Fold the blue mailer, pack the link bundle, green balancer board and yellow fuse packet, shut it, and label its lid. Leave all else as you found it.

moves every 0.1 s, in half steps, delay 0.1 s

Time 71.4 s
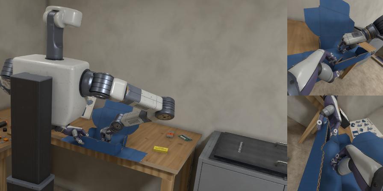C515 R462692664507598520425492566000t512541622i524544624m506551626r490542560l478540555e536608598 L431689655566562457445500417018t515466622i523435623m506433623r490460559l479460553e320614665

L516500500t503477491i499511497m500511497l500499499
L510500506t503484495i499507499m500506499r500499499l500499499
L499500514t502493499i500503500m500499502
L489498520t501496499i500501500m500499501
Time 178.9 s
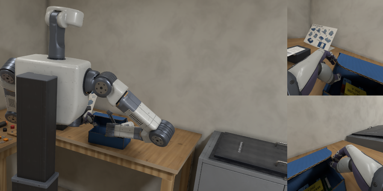C515 R490667667489557582590470533000t525543624i522557626m507551624r490543556l478542551e533628569 L440667686565557551542529414040t515480624i524425625m506426625r490460565l478461559e337648642

L478498471
Rt494531484i499484494m497485491 L467486459e471498489
L455464459
L452448470498504508500t500508500i500493500m500492500
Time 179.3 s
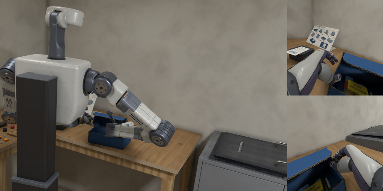C515 R490667667489557582590471533000t525543624i524558626m507550624r490543556l478542551e533628569 L434664679564557551543529414040t515481624i524425625m506426625r490460566l479461559e331648640

L461440486493510520500
L474436503488518535500e477456548
Rt492531483i496484493m498487492 L488434519485526546500e496440572
L502438524483532554500e515432581
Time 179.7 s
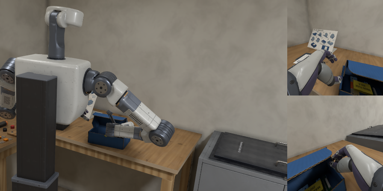C515 R489667667489557581590471533000t525543624i524558626m506549624r490543556l478542551e533628569 L427652678556573540526530408055t515488624i524418625m506418625r490460566l479461559e326640648

L518442522483532554500e539434582
L538450517486532552500e563440576
L558460512491530547500e586446568
Rt491531483i498485494 L584468504495528542500e608452557
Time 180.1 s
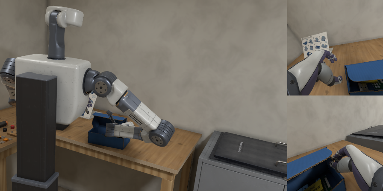C515 R489667667489557581590471533000t526543624i523557626m507550624r490543556l478542551e533628569 L433643681533592522496525403056t515488624i524418625m506418625r490460566l479461559e337628663

L603474498497528539500e625452547
L610482494500528535500
Ri497486495 L607488493499526531500
L588502495500520523500
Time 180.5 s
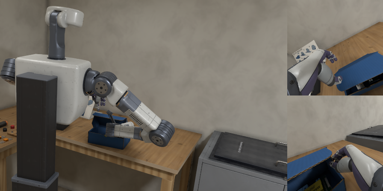C515 R490667667489557581590471533000t526543624i525558626m507550624r490543556l478542551e533628569 L453639680513598517472520406056t515488624i524418625m506418625r490460566l479461559e362619670

L556522497500514516500
L528540500
L508548502501502502500e499512494
Rt496516493i498493497m499493496 L502542499
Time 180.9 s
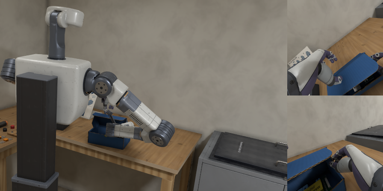C515 R489667667489557581590471533000t526543624i525558626m507550624r490543556l478542551e533628569 L460644680506598516465517408056t515488624i524418625m506418625r490460566l479461559e369618669

Rt500499500i500499500m500499500 L500522500
Rt500498500i500502500m500502500 L500510500
Rt499496500i500504500m500505500 Lt501500501
Rt496490500i500510499m500514500r500499502l500499501 L498502501t501500501
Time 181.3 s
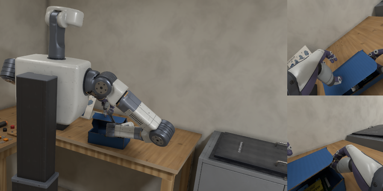C515 R489667667488557581590471534001t526540624i524560626m507552624r490543556l478542551e533628569 L460648679506598516465518408055t514488624i524418625m506418625r490460566l479461559e368620669

Rt492479500i501520499m500517501r500500504l500498504
Rt492483500i499513499m500517501r500499504l500499503
Rt493490500i499504499m499510501l501499505
Ri499497500r500497504l501499504
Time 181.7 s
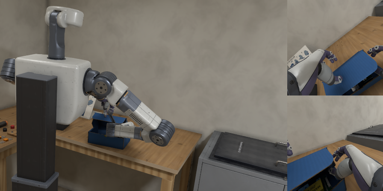C515 R489667667487557581590472534037t518521624i524575625m507571625r490542560l478540555e533628569 L460648680506598516465518408055t515488625i524418625m506418625r490460566l479461559e368620669

R500500500m499502500r500498504l501499504
R501500497t499498500i500501500m500503500l500500502
R502500492i500501500m500502500r500500502l500500501
R502498480r500500502l500500501
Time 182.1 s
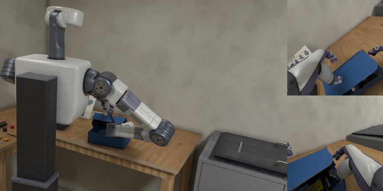C515 R489667667487557581590472534039t516520624i524574625m506574625r490540564l479539559e534628569 L460648680506598516465518408055t515488625i524418625m506418625r490460566l479461559e368620669

R498496464
R498484450500498500500
R505468441499498498500
R516458449494492494500t499488500i500512500m500512500 Lt500500499
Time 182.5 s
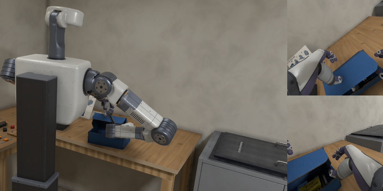C515 R490664658487557581589471535040t516519624i524574625m506574625r490540566l479539560e537622563 L460648680506598516465517408055t515488625i524418625m506418625r490460566l479461559e368620669

R525462467488480488500t499487500i500513500m500513500
R534476491482466481500
R540490513472454472500t500496500
R543498530467446468500
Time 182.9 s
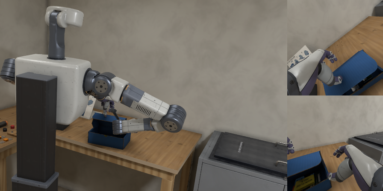C515 R495659654479569570576466556065t515507624i524587625m506587625r490540566l479539560e545600562 L460648680506598516465518408056t515488624i524418625m506418625r490460566l479461559e368620669

R543502533466444466500
R540504532466444466500
R538504533467446468500 Lt500500501
R532502535470450473500
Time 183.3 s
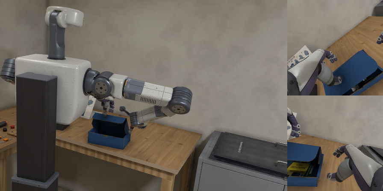C515 R502661659476586546545469583066t515506624i524587625m506587625r490540566l479539560e548586562 L460648680506598516465518408056t515489624i524418625m506418625r490460566l479461559e368620669

R522502534479456480500
R512504532485462483500
R508506530489466485500
R508508530490468487500
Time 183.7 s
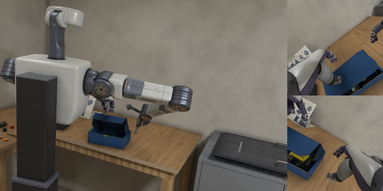C515 R507662665478594525512478597066t515506624i524587625m506587625r490540566l479539560e548585564 L460648680506598516465518408056t515488625i524418625m506418625r490460566l479461559e368620669

R505508532489468490500
R502510536489466490500
R501510537490466492500
R501512541490462492500e496536549
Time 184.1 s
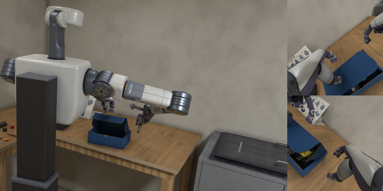C515 R508663672480597514489484598066t515506624i524587625m506587625r490540566l479539560e548592569 L460648680506598516465518408056t515488625i524418625m506418625r490460566l479461559e368620669

R498516552490456492500e492544562
R492518562491450493500
R490522573491442493500
R486524583491434493500
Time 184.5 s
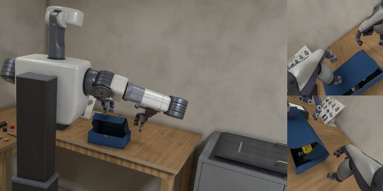C515 R507666681482598503462491592066t515506624i524587625m506587625r490540566l479539560e547599580 L460648679506598517465518408055t515488625i524418625m506418625r490460566l479461559e368620669

R476526586490432494500
R465528583490436494500
R454530571493448495500
R441532558494456497500 Lt500500499
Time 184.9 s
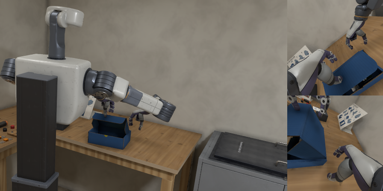C515 R501672699488598488423498564066t515506624i524587625m506587625r490540566l479539560e532614612 L460648680506598516465517408056t515489625i524418625m506418625r490460566l479461559e368620669

R429534544494466497500
R416534535495474499500e436512572
R406536530496482498500e441512558
R404534526497486499500e440514551 Lt500499500
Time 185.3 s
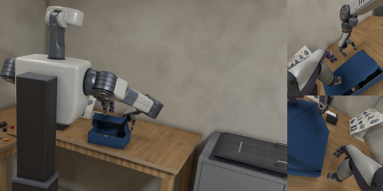C515 R485679706491598482412501548066t515506624i524587625m506587625r490540566l479539560e519617627 L460648680506598516465518408056t515489624i524418625m506418625r490460566l479461559e368620669

R427526517497490499500e452512537
hold
Lt499499501
R502500499
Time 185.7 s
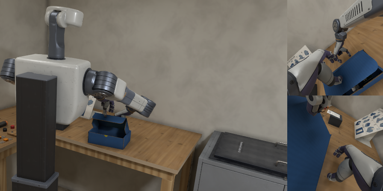C515 R476682709493598480410502544066t515506624i524587625m506587625r490540566l479539560e513618632 L460648680506598516465518408056t515489624i524418625m506418625r490460566l479461559e368620669

Lt499499501
R495500499500498500500 L498502501
R484502493500492500500 L495506496500494500500
R473502486500488500500 L495510491500488500500
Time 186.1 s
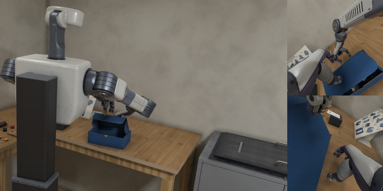C515 R474682708493598480409502542066t515506624i524587625m506587625r490540566l479539560e513618632 L460648679506598516466517408055t515488625i524418625m506418625r490460566l479461559e369620668

R467504480500484500500 L495512487500484500500
R467502480500486500500 L495514487500486500500
R473502486500488500500 L495522487500488500500
R482500490500492500500 L494532490498492501500t500501499
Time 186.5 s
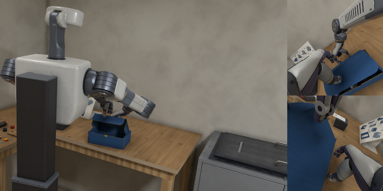C515 R468683704495598480406502533066t515506624i524587625m506587625r490540566l479539560e512619632 L459650677505598517475517405054t514487625i524418625m506418625r490460566l479461559e371623666

R491500496 L495544491
L498552497500498500500t500502499
R500500500 L500556504506500499500e492516491
L502554508512500497500t501500500e491512493
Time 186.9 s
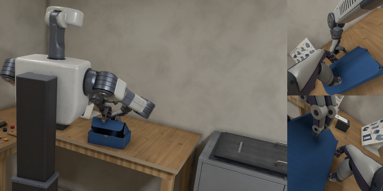C515 R467683704496598480405502531066t515506624i524587625m506587625r490540566l479539560e512620632 L458658675504599516477517404057t514490624i524418625m506418625r490460566l479461559e370626664

L501550506522500494500
L499546498528500493500t501495501
L497540490528500493500t501492501
L496532489520500495500t501490501
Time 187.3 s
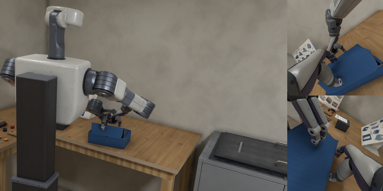C515 R467683704495598480405502532066t514507624i523587625m506587625r490540566l479539560e512620632 L458668675508595532478533408063t515496624i524418625m506418625r490460566l479461559e369630662

L497518490500500500500t501488500
Rt501499500 L497508495480500505500t501488500
Rt502499500i501500500 L499500498466500509500t501490500
L499498498459500510500t500491500e501490506
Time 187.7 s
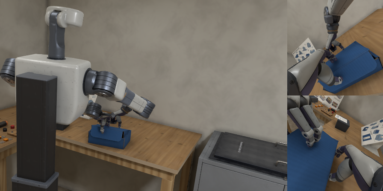C515 R467683704495598480405502531066t514506624i523588625m506587625r490540566l479539560e512620632 L457670673506597523477523406056t516489624i524418625m506418625r490460566l479461559e368632660

Ri501500500 L501500497458500511500
L501510497458500511500m500503500
Ri502499500 L501524497455500510500
Rt501499501 L501528497461500509500t499500500m500505500
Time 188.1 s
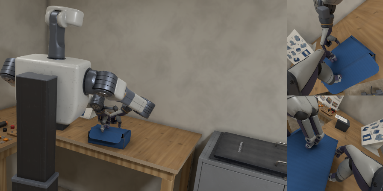C515 R467683704495598480405502531066t515506624i524587625m506587625r490540566l479539560e512619632 L457672671498600494477494403050t516482624i524417625m506416625r490460566l479461559e369631661

L499520498475500505500t500505500i500501500m500504501
Lt500506500
Rt501500500i501500501 Li500502501
Ri500499500m500499500
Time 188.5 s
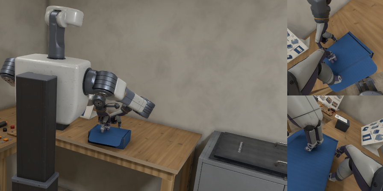C515 R467683704495598480405502532066t515506625i524587625m506587625r490540566l479539560e512619632 L457672671497599485477484404054t515487624i524417625m506419625r490460566l479461559e370631661

Rt500505500i499496500m500497500r500500499l500500499 Li500502501
Rt500511500i499493500m500494500r500500497l501500497 L499510494498500501500i500503500
Rt501512499 L499496498507500500500m500501500
Rt501507499i500497500m500498500r500500497l501501497 L502478503513498499500
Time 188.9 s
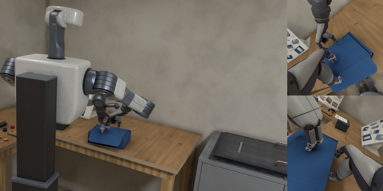C515 R467683704495598480405502531053t515515625i523583626m506582625r490540563l479539557e512620632 L457672671497599487477486404054t515488624i523419625m506419626r490460566l479461559e370631660

Rt501500500i501501500m500502500r500500497l501500497 L503456510519498496500i500501500e505480516
Rt500495500i501502500m500503500l500500498 L505446513519500496500i500499500m500499500
Rt500494500i501502500m500503500r500501498l500500498 L506444518514500496500
Rt500494500i501502500m500502500l500501499 L506444522508500498500m500498500
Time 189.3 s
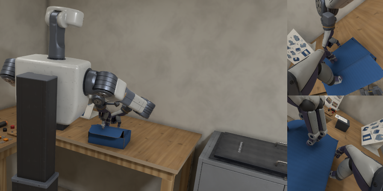C515 R467683704495598480405502531054t515514624i523583626m506584625r490540561l479539555e512620632 L458665673499600498477498403053t515488624i523419625m506420625r490460566l479461559e370628663

Rm500502500r500501500l500501500 L506444526i500499500m500499500
Rt500497500i501503500r500500502l500500502 L505450525
Rt500497500 L502470515
Rm500501500r500500502l500499502 L501488506
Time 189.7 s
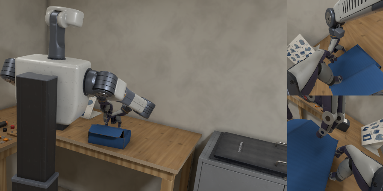C515 R467683704495598480405502531061t515509624i523585626m506586625r490541562l479540556e512620632 L459654678500600500477500403055t515488624i524419625m506418625r490460566l479461559e372623666

Rr500500502
Rl501500502
Rr500500502 L499502498t500497500i500502500m500502500
L484498484513506490500t500495500i500510500m500510500
L461492465529514474500t500495500m500505500e423516503
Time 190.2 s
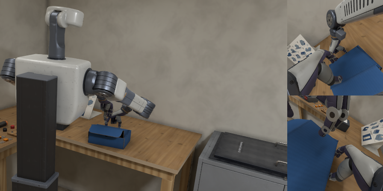C515 R467683704495598480405502531063t515508624i523585626m506587625r490540564l479539558e512620632 L459654678500600500477500403052t515486624i524420625m506420625r490460566l479461559e371624666

L444488447541520462500t500496500i500505500m500505500e392522501
L436486442543524459500t500496500i500502500m500503500
L438488441543524459500t500496500
L443488446542524461500t500496500m500502500
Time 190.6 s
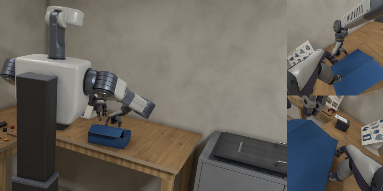C515 R467683704495598480405502531063t515508624i523586626m506587625r490541565l479539558e512620632 L449651670526593525468533411039t515481624i524428625m506427625r490460566l479461559e349628665

L444490445542522461500t500496499i500503499m500502499e393516472
Rl500500501 L444492447541522460500t500499500i500501500m500501500e394510465
L444496452543522459500e398506460
L448502454544522460500t499499500i500501500m500502500e410504458
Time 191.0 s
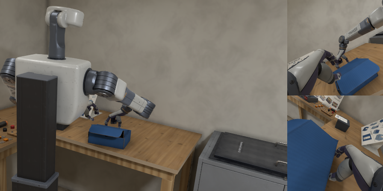C515 R467683704495598480405502531064t515508624i524586626m506587625r490541565l479539559e512620632 L439648660555572543470565430034t516478624i524429625m506429625r490460566l479461559e328630658

L458516460544522465500t500497500e432504463
L467528468546520468500t500499500i500501500m500501500e458506471
L479544480547518473500t500497500i500501500m500501500e484510481
L487554486547518473500t499500500m500500501e510518489
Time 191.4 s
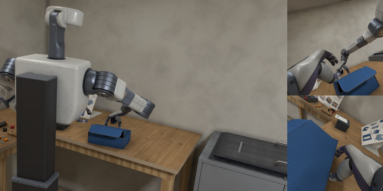C515 R467683704495598480405502531064t515508624i524586626m506587625r490540565l479539559e512620632 L432650653575541552480589458031t515476624i524430625m506431625r490460566l479461559e318632652

L496566493546516475500t499500500m500500501e534528494
L504576500547514477500t500501500m500499500e553536495
L511580503548512479500m500500499e569542492
L513578506546510480500t500498500i500501500m500502499e578544487
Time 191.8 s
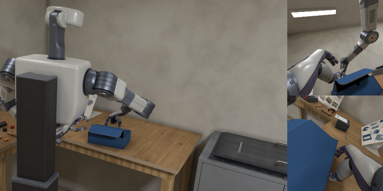C515 R467683704495598480405502531064t515508624i524586626m506587625r490540565l479539559e512620632 L432662652585511552493599490030t515476624i524431625m506430626r490460566l479461559e327638651

L520562511536508486500t500497500
R500500500 L529538518523504491500t500499500m500501500
L535514521511502496500t500497500i500501500m500501500
L539504523t500500501
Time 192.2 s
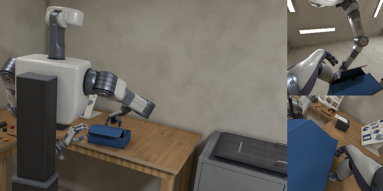C515 R467683704495598480405502531064t515508624i524586626m506587625r490540565l479539559e512620632 L436672654587491548503599512027t515474624i523432625m506432625r490460566l479461559e340644649

Rt500499500 L543498526t500497500m500501500
L543496526i500501500m500502500
L531496517t500494499i500504500m500504500
Ri500501500m500501500r500500501 Lt500495500m500504500
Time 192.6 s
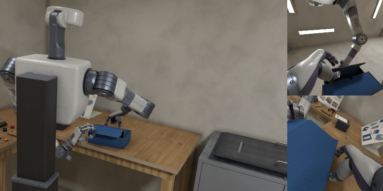C515 R467683704495598480405502531064t515507624i524586626m506587625r490540565l479539559e512620632 L445672659588490547504599513023t515471624i523433625m506434625r490460566l479461559e346644650

Li500504500m500504500
Ri500502500 Lt500497500i500504500m500504500
Lt500496500i500504500m500504500
Lt500496500i500504500m500504500
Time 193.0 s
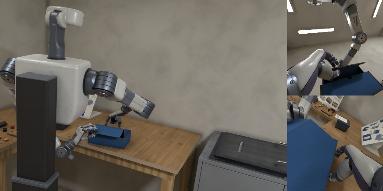C515 R467683704495598480405502531065t514507624i523587626m506587625r490540565l479539559e512620632 L445672659588491547503599513012t515466624i524439625m506439625r490460566l479461559e346644650

Lt500496500i500504500m500504500
Lt500496500i500504500m500504500
Lt500496500i500505500m500505500
Lt500501500i500505500m500499500
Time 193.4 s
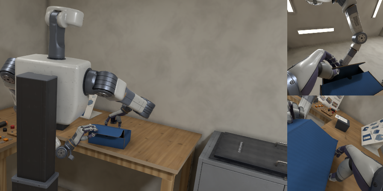C515 R467683704495598480405502531066t514507624i524587626m506587625r490540566l479539559e512620632 L445672659588491547503599513004t515462625i524443625m506443625r490460566l479461559e346644650

Ri500501499 Li500505500m500499500
Lt500495499i500501500m500503499
Lt501488497i499502498m500506498r500500498l500500499
Ri500500501 Lt501484495i498504498m499508497r500500497l500500497
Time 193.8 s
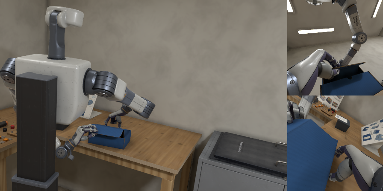C515 R467683704495598480405502531066t514507624i523588625m506587625r490540566l479539559e512620632 L445672659588491547503599513002t515462625i524447626m506444626r490460566l479461559e346644650

Ri500499501 Lt502485494i498506497m499508496
Lt502486495m499509496r500500497l501500497
L501500502r500500497
Ll501499498
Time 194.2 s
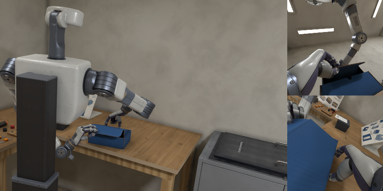C515 R467683704495598480405502531066t514507624i523588626m506587625r490540566l479539559e512620632 L445671659588491547503599513000t515460624i523447625m506444626r490460562l479461556e346644650

Lr500500497l500500498
L501498502498498501500
Rt501499500 L501486506494500501500t502486495r500499497l500500498
L502472511492500502500
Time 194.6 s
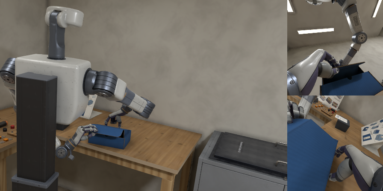C515 R467683704495598480405502531066t514507624i523588626m506587625r490540566l479539559e512620632 L446671659587492548503599512000t515460624i523447625m506444625r491460559l479461553e346644650

Ri501499499 L504464514489500502500
L505464516489500502500i499505498r499499499l500499499
L503468517488500503500
L504468519490500503500
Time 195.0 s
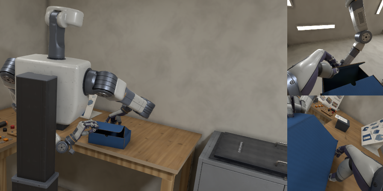C515 R467683704495598480405502531066t514506624i524587625m506587625r490540566l479539559e512620632 L446664662588496548501600505000t515460624i523447625m506444625r490459557l479459552e342640654

L504468519490500503500r500499499l500499499
L505468520489500502500
Ri500500501 L506470522488500503500
L506472522489500502500
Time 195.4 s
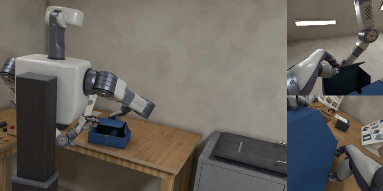C515 R467683704495598480405502531066t514506624i524587625m506587625r490540566l479539559e512620632 L447658665588502548500600498000t515460624i523447625m506444625r490458556l478458551e338636656

Rt502499500 L504472523490500503500e491478517
L506474522490500503500
hold
Ri501499500 L501496506
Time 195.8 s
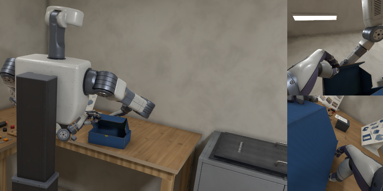C515 R467683704495598480405502531066t515506624i523587626m506587625r490540566l479539559e512619632 L448653669588506548498600492000t515459624i523447625m506444625r490458556l478458551e336633659

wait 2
Rt502500500 L501500502t501491497i500503499m500506497
L501500502497498499500t500498500i500501500m500501500
L502500499t500502500i500498500m500498500
L502500499497498499500t500503500i500497500m500496500
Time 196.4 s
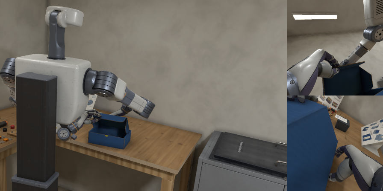C515 R467683704495598480405502531066t515506624i524587626m506587625r490540566l479539559e512619632 L448653669587506549498600491002t515461625i523446625m506443626r490458556l478458551e336633659

L503500498498498501500t500507500i500493500m500494500r500500501l500500501
L503498498497498502500t500513500i500487500m500488500r500500503l500500503
L501498497t500511500m500491500r500501503l500501503
L495496496496498500500t500504500i500496501m500498500r500502507l501502505
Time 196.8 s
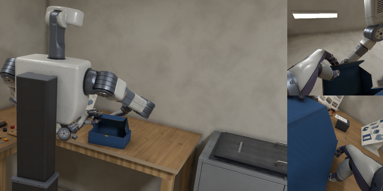C515 R467683704495598480405502531066t515506624i524587626m506587625r490540566l479539559e512619632 L448653669586508550497599489024t515472625i523434625m506432626r490458559l478459553e336633658

L484494489494498501500t500509500i500492501m500494500l500501503
L470488480489500502500r500500504l500500503
L457482474488500503500r500500502l500500502
L452480473484500505500r500500502
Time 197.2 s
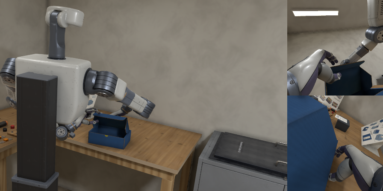C515 R467683704495598480405502531066t515506624i524587626m506587625r490540566l479539559e512619632 L443651666586512550496598482038t515480625i523427626m506426626r490459564l478460557e330632657

Ri499500500 L461478477482494508500t500509500i501492500m500492500
L479474487478486513500l501500501e466490494
L508466502473476521500e497502499
Rt501500501 L532462516471470529500e527512503
